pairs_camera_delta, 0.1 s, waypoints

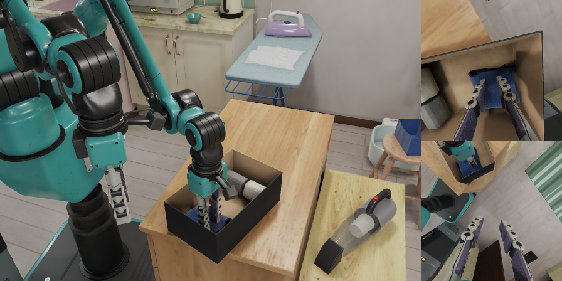R -154 108 656, 4 82 57, 22 55 -80, 39. L -2 190 912, 4 82 57, -65 46 -61, 22. Camera 715, -4 -82 -57

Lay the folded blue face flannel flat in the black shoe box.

R: position x=+0 y=+0 z=+0 rotation rx=-0.1 ry=+0.0 rz=-0.1 | L: position x=-5 y=+4 z=-4 rotation rx=-0.3 ry=+0.0 rz=+0.1 grip=+1
